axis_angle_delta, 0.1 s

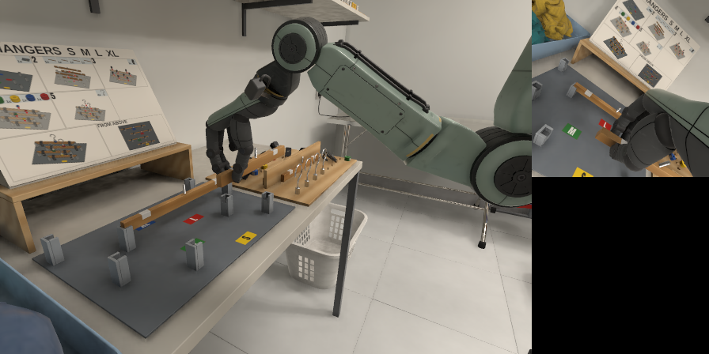R 589 -7 151, 3 -4 -100, 96 -29 4, 6, tips 19 43 148, 32 67 150, 8 69 149, -14 51 68. Base. Camera 365 490 346, 27 -89 -36, -95 -30 2

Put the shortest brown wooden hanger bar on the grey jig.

position: 0.8 5.4 -1.1; rotation: 0.69 -0.62 -0.37 0.6; gripper: 0.0; thumb: 0.6 2.8 -1.2; index: -0.4 -1.5 -0.6; middle: -0.1 -1.3 -0.7; ring: 0.0 -0.1 0.1
base: 0.0 0.0 0.0
